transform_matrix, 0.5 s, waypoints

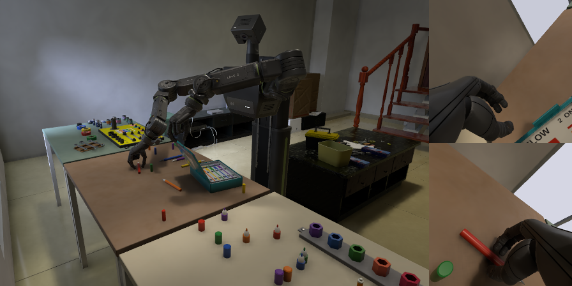R 624 -119 12, 0 0 -100, 94 -34 0, 23, tips 12 21 104, 20 56 105, 5 56 105, -8 34 53, -18 33 48. L 585 200 216, 0 0 -100, -98 18 0, 21, tips 12 -23 104, 20 -56 106, 5 -56 105, -8 -34 56, -18 -33 50. Base. Camera 1061 1058 517, -56 -77 -31, -81 59 0
right matrix: 0.344 0.939 -0.004 0.624 0.939 -0.344 -0.003 -0.119 -0.005 -0.003 -1.000 0.012; gripper: 0.023; thumb: 0.012 0.021 0.104; index: 0.020 0.056 0.105; middle: 0.005 0.056 0.105; ring: -0.008 0.034 0.053; little: -0.018 0.033 0.048
left matrix: -0.184 -0.983 -0.001 0.585 -0.983 0.184 0.003 0.200 -0.003 0.001 -1.000 0.216; gripper: 0.021; thumb: 0.012 -0.023 0.104; index: 0.020 -0.056 0.106; middle: 0.005 -0.056 0.105; ring: -0.008 -0.034 0.056; little: -0.018 -0.033 0.050
base: 0.000 0.000 0.000

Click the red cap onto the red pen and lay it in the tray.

right matrix: 0.344 0.939 -0.004 0.625 0.939 -0.344 -0.003 -0.119 -0.005 -0.003 -1.000 0.031; gripper: 0.021; thumb: 0.012 0.022 0.104; index: 0.021 0.056 0.105; ring: -0.008 0.034 0.056; little: -0.017 0.033 0.050
left matrix: -0.188 -0.982 0.003 0.586 -0.982 0.188 0.004 0.186 -0.005 -0.002 -1.000 0.227; gripper: 0.022; index: 0.020 -0.056 0.105; middle: 0.005 -0.057 0.105; ring: -0.008 -0.034 0.055
